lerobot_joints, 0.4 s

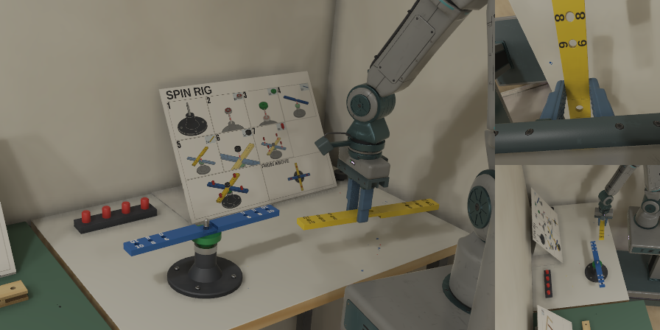R joints 14 9 32 141 -11 31 -63, 351 84 102, 1 -1 -100, 100 -1 1, 29. Torso joints 484. Camera -607 749 641, 85 -38 -37, -39 -92 5
{"j1.pos": 14.2, "j2.pos": 9.3, "j3.pos": 32.3, "j4.pos": 141.1, "j5.pos": -10.5, "j6.pos": 31.2, "j7.pos": -62.7, "grip.pos": 27, "t1.pos": 484.5}

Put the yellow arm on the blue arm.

{"j1.pos": 8.9, "j2.pos": 5.3, "j3.pos": 34.1, "j4.pos": 134.3, "j5.pos": -5.0, "j6.pos": 41.4, "j7.pos": -43.8, "grip.pos": 0, "t1.pos": 484.5}
